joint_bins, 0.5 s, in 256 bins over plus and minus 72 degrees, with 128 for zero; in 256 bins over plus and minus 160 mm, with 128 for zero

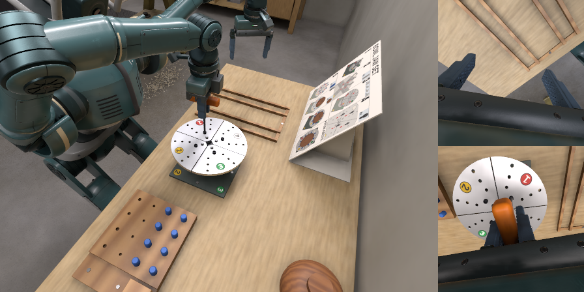R joints 141 7 -114 94 -39 77 63, 369 26 189, 0 1 -100, -11 99 1, 17. L joints 149 65 -125 105 -63 104 158, 381 349 203, 0 1 -100, -84 -54 -1, 106. Torso joints 256. Base. Camera 592 -429 617, -24 62 -75, 91 41 5

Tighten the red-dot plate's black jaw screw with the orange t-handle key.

141 119 112 127 147 119 218 0 128 128 128 128 128 128 128 246 128 128 128 128
